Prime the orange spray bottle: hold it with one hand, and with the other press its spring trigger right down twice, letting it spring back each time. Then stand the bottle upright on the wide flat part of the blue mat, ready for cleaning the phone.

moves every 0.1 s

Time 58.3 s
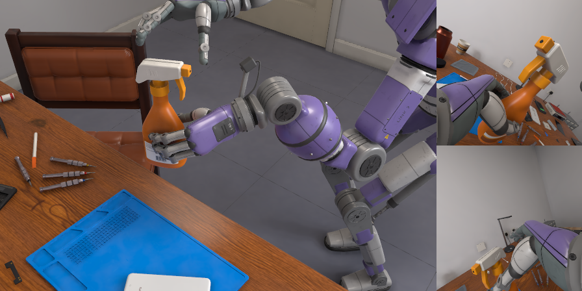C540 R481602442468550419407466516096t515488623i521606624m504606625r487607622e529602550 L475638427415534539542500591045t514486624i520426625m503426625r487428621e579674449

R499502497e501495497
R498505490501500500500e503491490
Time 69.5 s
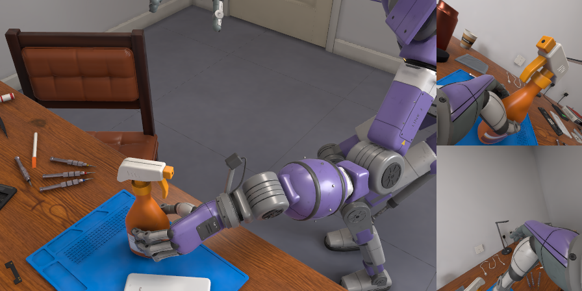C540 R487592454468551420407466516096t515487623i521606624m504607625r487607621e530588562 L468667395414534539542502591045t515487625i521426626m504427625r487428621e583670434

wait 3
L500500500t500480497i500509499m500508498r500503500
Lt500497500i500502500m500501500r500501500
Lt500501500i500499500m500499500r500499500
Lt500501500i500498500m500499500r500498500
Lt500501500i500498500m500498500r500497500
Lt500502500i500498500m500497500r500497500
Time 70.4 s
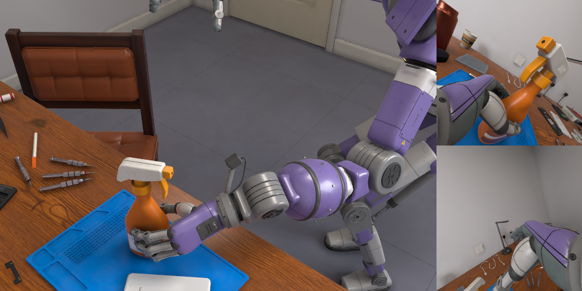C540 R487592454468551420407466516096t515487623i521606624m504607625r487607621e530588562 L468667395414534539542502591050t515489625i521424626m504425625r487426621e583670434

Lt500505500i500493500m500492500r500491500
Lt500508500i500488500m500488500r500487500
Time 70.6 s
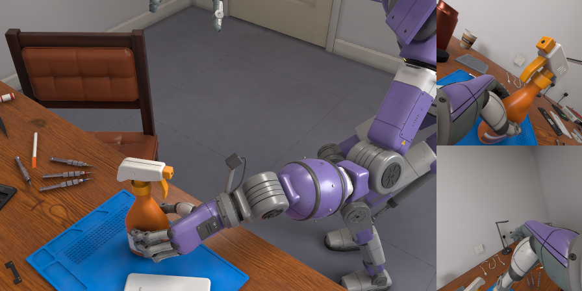C540 R487592454468551420407466516096t515487623i521606624m504607625r487607621e530588562 L468667395414534539542502591054t515491625i521422626m504422626r487423621e583670434

Lt500509500i500486500m500486500r500485500
Lt500505500
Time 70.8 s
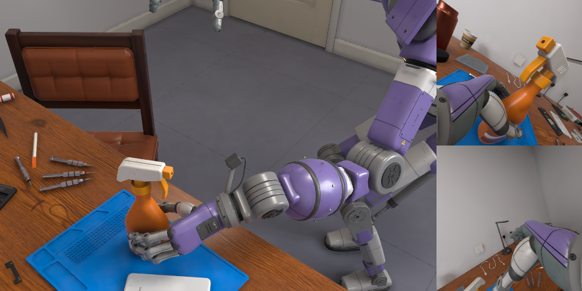C540 R487592454468551420407466516096t515487623i521606624m504607625r487607621e530588562 L468667395414534539542502591069t515497625i521412626m504413626r487412621e583670434

hold
hold
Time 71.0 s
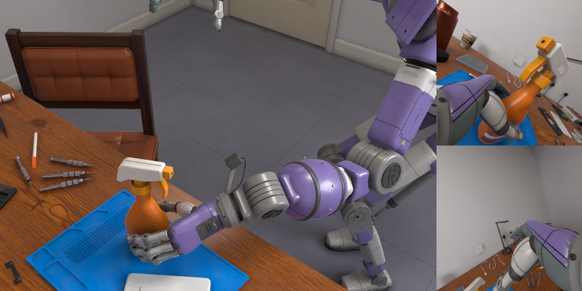C540 R487592454468551420407466516096t515487623i521606624m504607625r487607621e530588562 L468667395414534539542502591076t515499625i521408626m504408626r487408621e583670434

L503499499t500503500i500496500m500496500r501496500
L509497496
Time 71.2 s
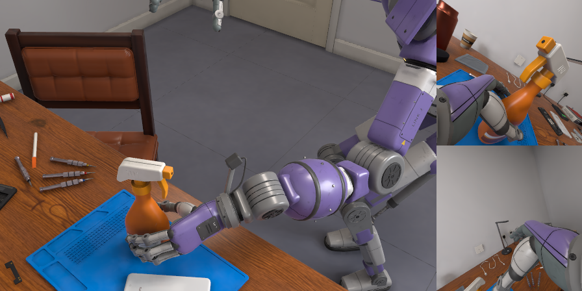C540 R487592454468551420407466516096t515487623i521606624m504607625r487607621e530588562 L468667395414534539542501591077t515499625i521407626m504407626r487407621e583670434

L517493492t500505500i500495500m500495500r500494500
L525489489t500507500i500494500m500493500r500493500
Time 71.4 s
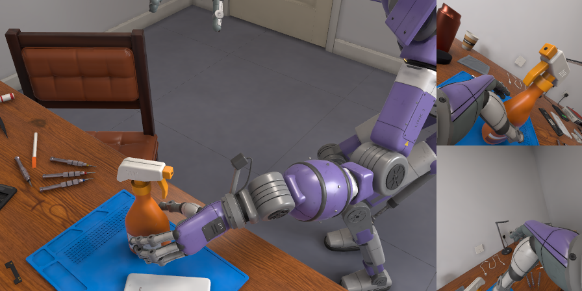C540 R487592454468551420407466516096t515487623i521606624m504607625r487607621e530588562 L470666394414534539542501591082t515502625i521405626m504405626r488404621e586670433

L531485487m500495500r500495500
L534480485t500508498i500493498m500492499r500492500
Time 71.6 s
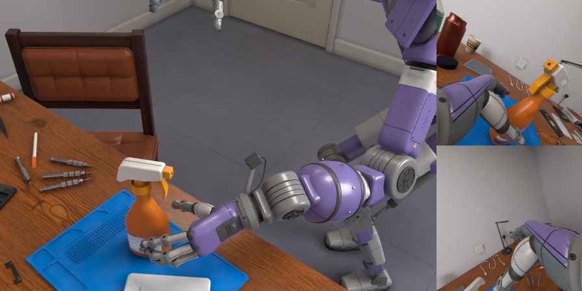C540 R487592454468551420407466516096t515487623i521606624m504607625r487607621e530588562 L478663391414534539542502591093t515507624i521399626m504399626r487399621e591671431

L534475485m500494500
L530473487
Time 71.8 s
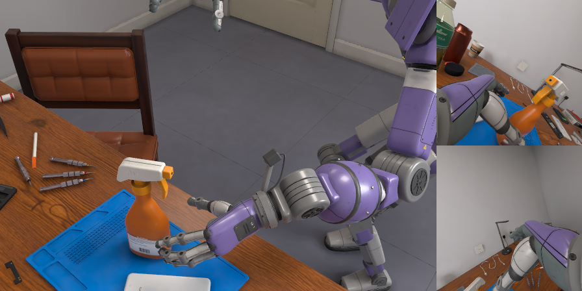C540 R487592454468551420407466516096t515487623i521606624m504607625r487607621e530588562 L483659388414534539542502591096t515510624i521398625m504396625r487395622e596671428

L525474489t500501500
L519480492
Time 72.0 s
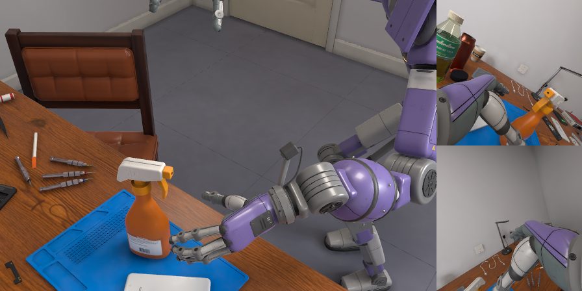C540 R487592454468551420407466516096t515487623i521606624m504607625r487607621e530588562 L491652385414534539542502591096t515513623i521398625m504393626r487393621e599670425

L512487495
L506493497
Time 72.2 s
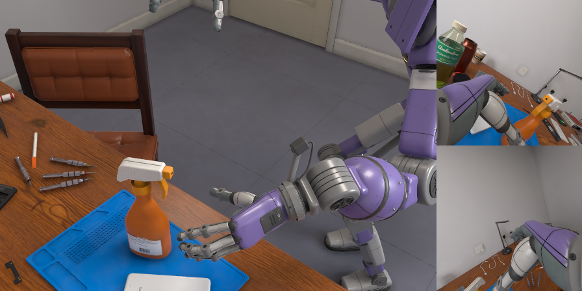C540 R487592454468551420407466516096t515487623i521606624m504607625r487607621e530588562 L493649384414534539542502591096t515512623i521398625m504393626r487393621e601669424

hold
L500500500
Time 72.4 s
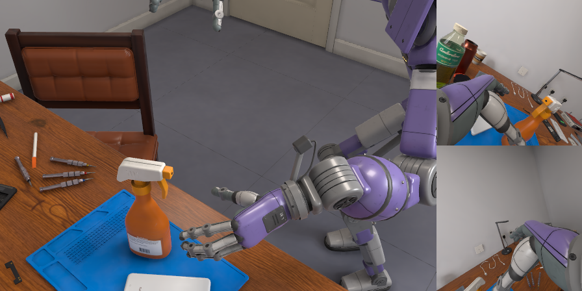C540 R487592454468551420407466516096t515487623i521606624m504607625r487607621e530588562 L494648384414534539542501591096t515512623i521398625m504393626r487393621e601669423

hold
hold
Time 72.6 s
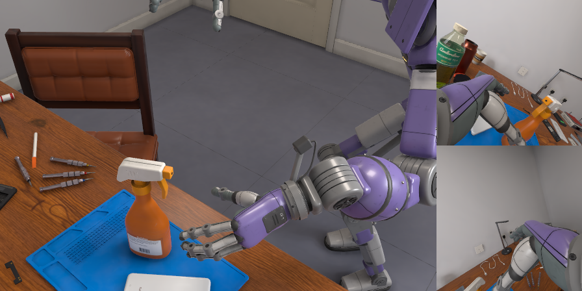C540 R487592454468551420407466516096t515487623i521606624m504607625r487607621e530588562 L494648384414534539542501591096t515512623i521398625m504393626r487393621e601669423

hold
hold
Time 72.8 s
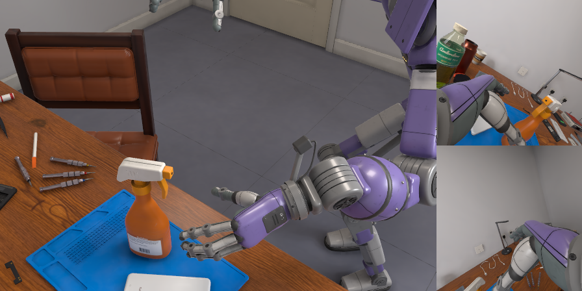C540 R487592454468551420407466516096t515487623i521606624m504607625r487607621e530588562 L494648384414534539542502591096t515512623i521398625m504393626r487393621e601669423

hold
hold
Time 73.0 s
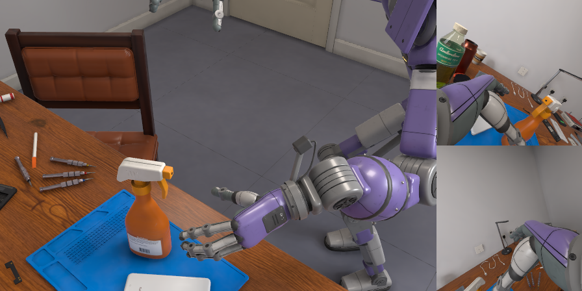C540 R487592454468551420407466516096t515487623i521606624m504607625r487607621e530588562 L494648384414534539542502591096t515512623i521398625m504393626r487393621e601669423

hold
hold
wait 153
done
